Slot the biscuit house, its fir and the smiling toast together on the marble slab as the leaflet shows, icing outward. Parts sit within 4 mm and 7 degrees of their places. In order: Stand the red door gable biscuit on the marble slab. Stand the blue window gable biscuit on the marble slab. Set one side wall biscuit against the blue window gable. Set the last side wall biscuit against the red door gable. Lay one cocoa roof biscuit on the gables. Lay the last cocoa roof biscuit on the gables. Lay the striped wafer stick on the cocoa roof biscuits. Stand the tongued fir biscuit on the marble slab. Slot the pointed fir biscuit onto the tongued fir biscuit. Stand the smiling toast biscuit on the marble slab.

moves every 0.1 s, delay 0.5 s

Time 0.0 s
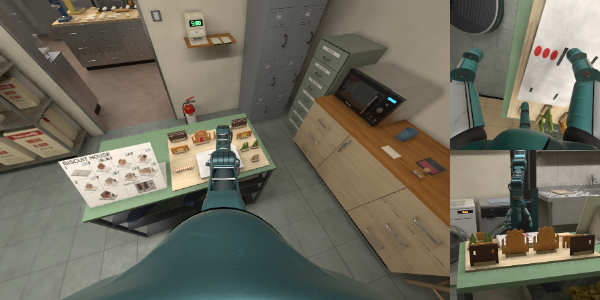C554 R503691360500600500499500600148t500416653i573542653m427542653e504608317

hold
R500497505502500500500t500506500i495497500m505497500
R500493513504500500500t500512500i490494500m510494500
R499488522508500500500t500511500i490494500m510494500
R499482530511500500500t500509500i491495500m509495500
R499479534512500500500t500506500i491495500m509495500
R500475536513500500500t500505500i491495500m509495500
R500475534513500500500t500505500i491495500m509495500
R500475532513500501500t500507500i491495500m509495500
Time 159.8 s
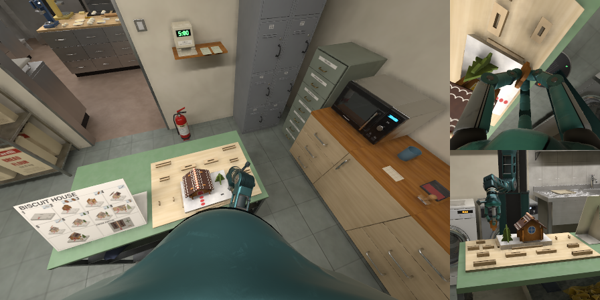C554 R512690331499600507530507405004t500485653i507504651m493504652e505646247

R500505500501500500500i496494497m505491495
Ri496494497m505491495
Ri496494497m505491495
Ri496494497m505491496
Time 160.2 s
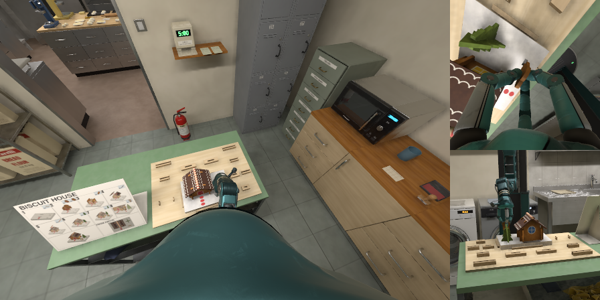C554 R501697327498600507531508405004t500485653i507504651m493504652e504646241

Ri496494497m505491496
Ri496494497m505491496
Ri496494497m505491495
Ri497494497m505491495
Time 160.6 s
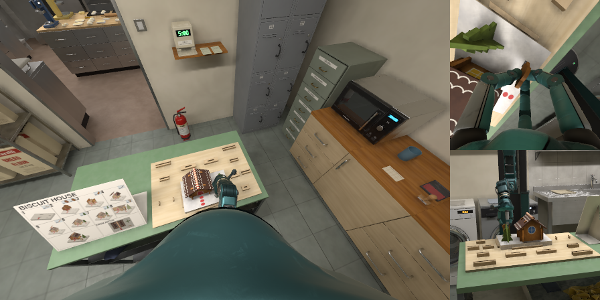C554 R501698327498600508531508405004t500485653i507504651m493504651e504646240

Ri497494497m505491495
Ri497494497m505492495
R500501501i497493497m505492495
R501503501i497493497m505492495
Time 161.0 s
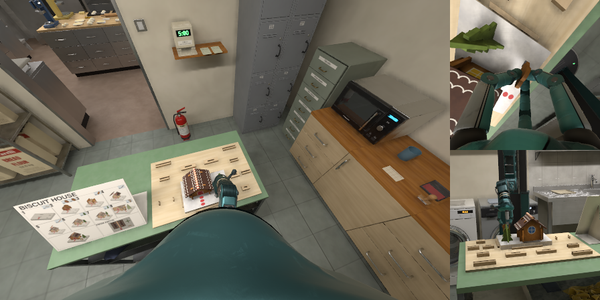C554 R501698327498600508531508405004t500485653i507504651m493504652e504646240

R501504500i497493497m505492496
R501504500i497493497m505492496
R500504500i497493497m505492496
R500504500t499511494i497493497m505492496
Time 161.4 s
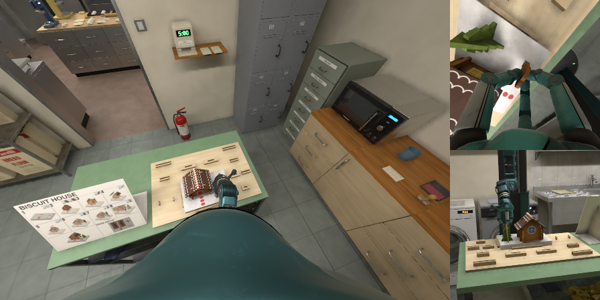C554 R501698327498600508531508405004t500485653i507504651m493504651e504646240

R500503500i497493497m505492496
R500503500i497493498m505492496
R500502500i498493498m505492496
R500502500t499511495i498493498m505492496
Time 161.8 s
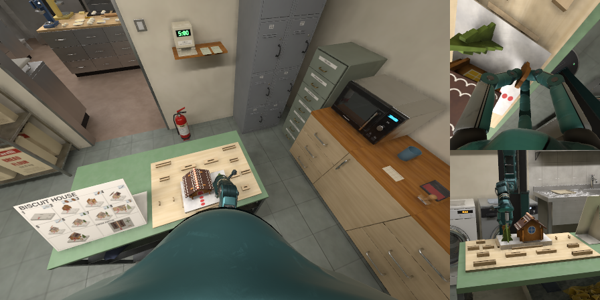C554 R501700327498600508531508405004t500485653i507504651m493504651e504646240

R500503500t499511495i498493497m505492496
R500504500t499511495i498493497m505492496
R500500500t499511495i498493498m505492496
Rt499511495i498493498m505492496
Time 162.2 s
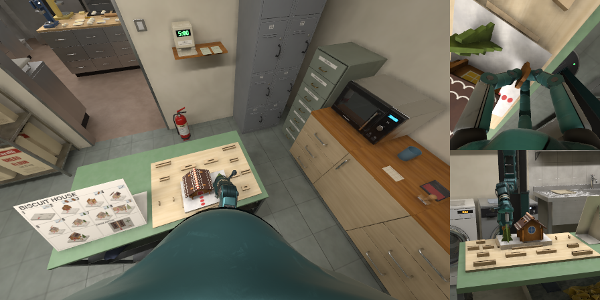C554 R501701327498600508531508405004t500485652i507504651m493504651e504646240

Rt499511495i498493498m505492496
Rt499511495i498493498m505492496
Rt499511495i498493498m505492496
Ri498493497m505492496
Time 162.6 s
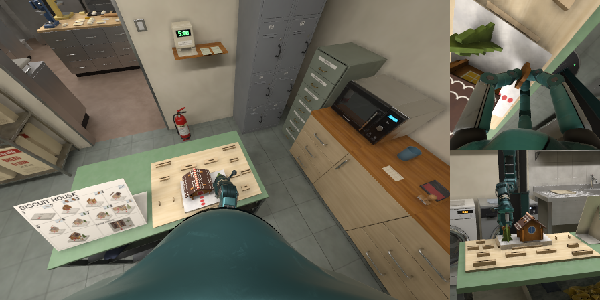C554 R501701327498600508531509405004t500485652i507504651m493504651e504646240

Ri498493497m505492496
R500498500i498493497m505492496
R500495500i498493498m505492496
R500494500i498493498m505492496
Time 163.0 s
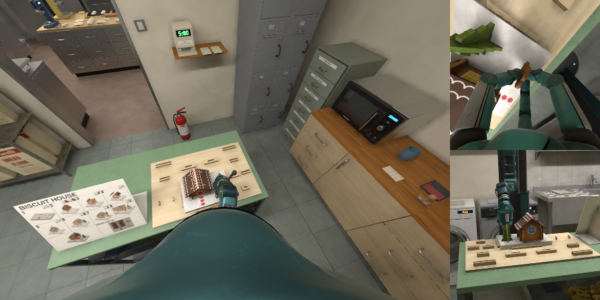C554 R501701327498600508531508405004t500485652i508504652m493504651e504646240

R500495500i498493498m505492496
Rt499511494i497493497m505492496
R500501501t499511494i497493497m505492496
R500503501i498493497m505492496
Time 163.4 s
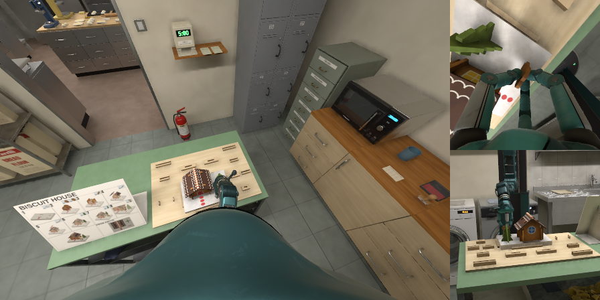C554 R501701327498600508531508405004t500485652i508504651m493504651e504646240

Rt499511495i498493498m505492496
R500501500t499511495i498493498m505492496
Rt499511495i498493498m505492496
Rt499511495i497492497m505492496
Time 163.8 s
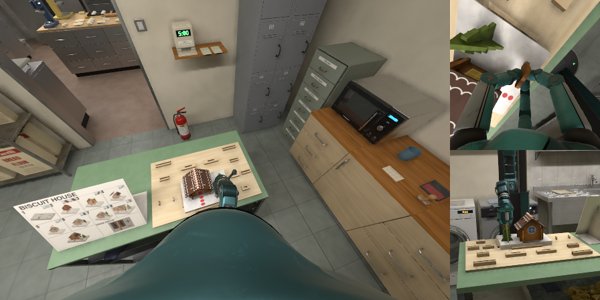C554 R501699327498600508531508405004t500485652i508504651m493504652e504646240

Rt499511495i497492497m505492496
Rt499511495i498493497m505492496
Rt499511495i498493497m505492496
Ri498493497m505492495
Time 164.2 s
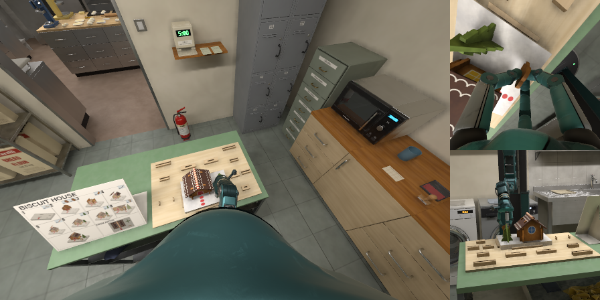C554 R501700327498600508531508405004t500485652i508504652m493504652e504646240

Rt499511495i498493498m505492496
Rt499511495i498493498m505492496
R500500499t499511494i498493497m505492496
R501500499i497492497m505492496
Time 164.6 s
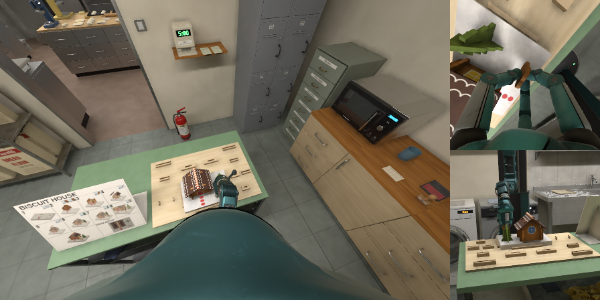C554 R501700327498600508531508405004t500485652i507504651m493504652e504646240

R501501499i498492497m505492495
R500503499t499511495i498493498m505492496
R500504500t499511495i498493498m505492496
R500503500t499511495i498493497m505492496
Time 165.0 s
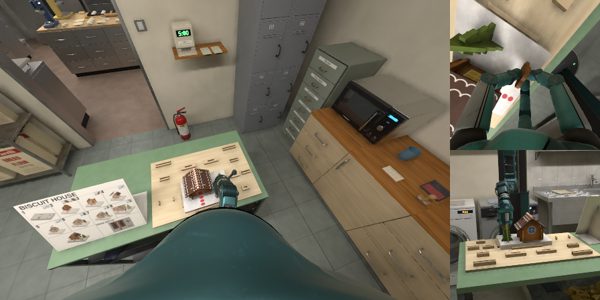C554 R501700327498600508531508405004t500485652i508504652m493504652e504646240

R500502500t499511495i497492497m505492496
R500502500t499511495i498492497m505492496
R500502500t499511495i498493498m505492496
R500502500t499511495i498493498m505492496
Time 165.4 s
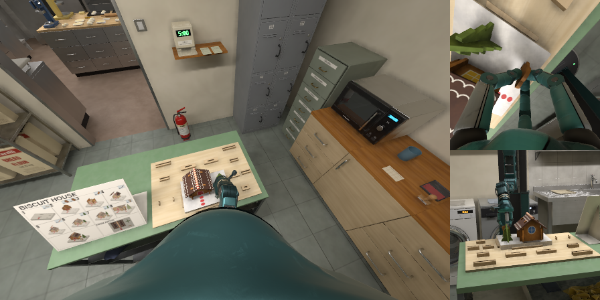C554 R502701327498600508531508405004t500485652i508504651m493504651e504646240

R500503500t499511495i498493498m505492496
R500504500t499511495i497492497m505492496
R500505500t499511495i497492497m505492496
R500505500t499511495i498492497m505492496
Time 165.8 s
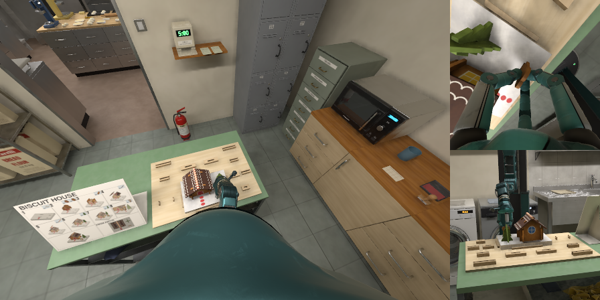C554 R502702327498600508531508405004t500485652i508504651m493504652e504646240

Rt499511495i498492497m505492496
Rt499511495i498492497m505492496
R500500500t499511494i498492497m505492495
Rt499511494i498492497m505492495
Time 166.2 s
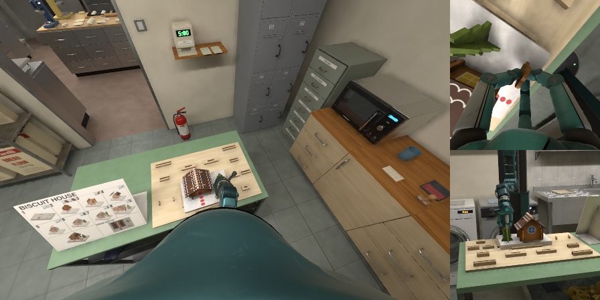C554 R502703327498600508531508405004t500485652i507504652m493504652e504646239

Rt499510496i497495498m504494497
Rt500504498i499497499m502497499
Rt500499500i501500500m500500501
Rt500499500m499501500
Rt500499500i502501500m498501500
Rt500499500i502501500m498501500
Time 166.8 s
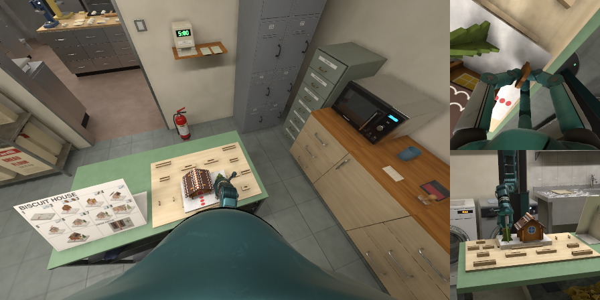C554 R502705327498600508531508405004t500485652i507504651m493504651e504646240

Rt500496499i505503500m495503500
Rt500493499i508505500m491505500
Rt500495500i508504501
Rt500499500
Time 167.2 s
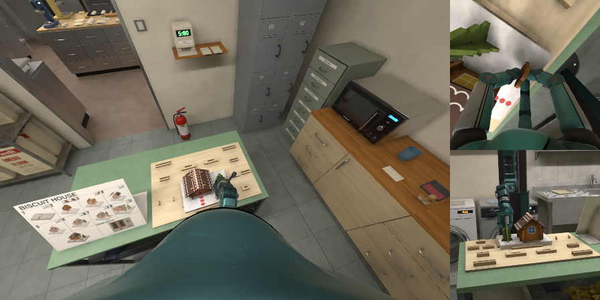C554 R502705327498600508531508405007t500483653i508505652m493504652e504646240

Rt500502500m497502501
R500493500
R500485499t500499500i503502500m497502500
R501478498t500493500i507504500m493504500
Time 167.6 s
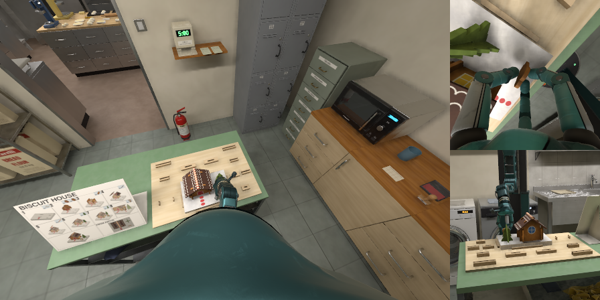C554 R502705327498600508531508405020t500478652i514508651m486508652e504646240

R503473497t500487500i512507500m488507500
R508467497t500486500i513507500m487507500
R513461496
R515459496
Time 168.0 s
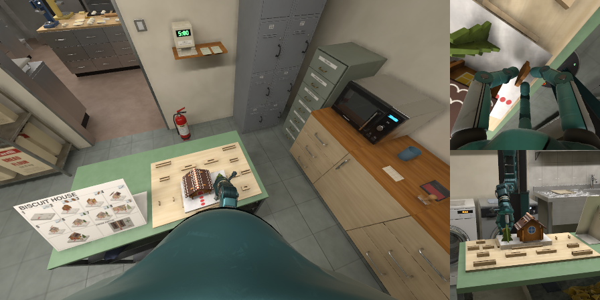C554 R502703327498600508531508405025t500478652i518510652m482510653e504646239

R515461496
R512469497
R509478497
R505487499
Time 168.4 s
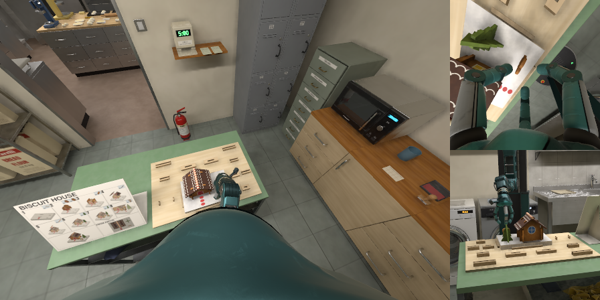C554 R504690325498600509531509405053t500464652i530517652m470517652e504646239

hold
hold
hold
hold
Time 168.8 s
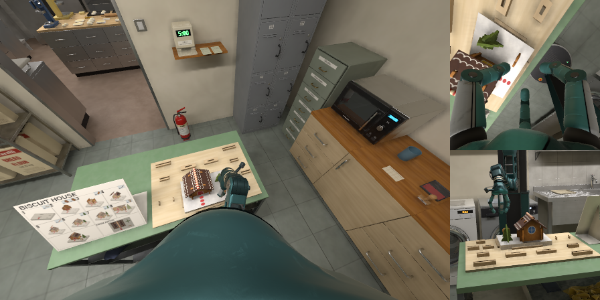C554 R509675324498600509531509405059t500462652i533519652m467519652e503646243

hold
hold
hold
hold
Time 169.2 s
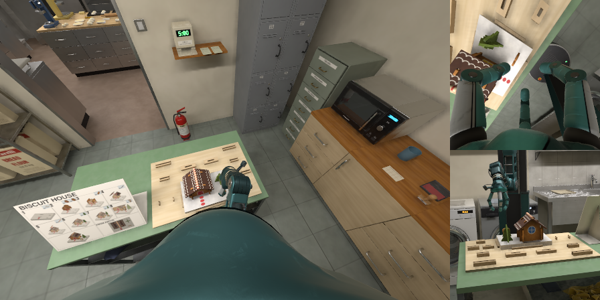C554 R510673323498600508531508405059t500462652i533519652m467519652e504646244

hold
hold
hold
hold
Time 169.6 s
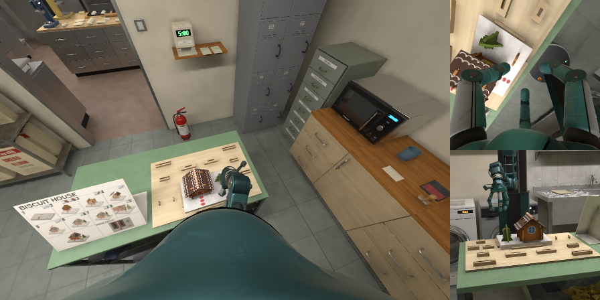C554 R510673323498600508531508405059t500462652i533519652m467519652e504646244

hold
hold
hold
hold
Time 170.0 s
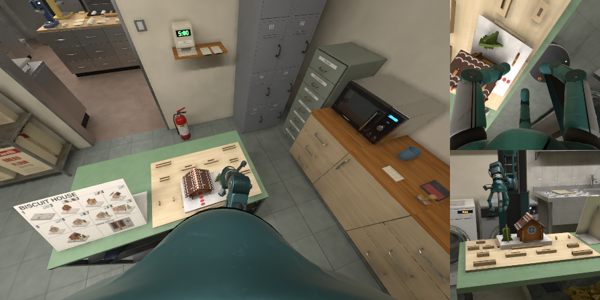C554 R510673323498600508531508405059t500462652i533519652m467519652e504646244

done
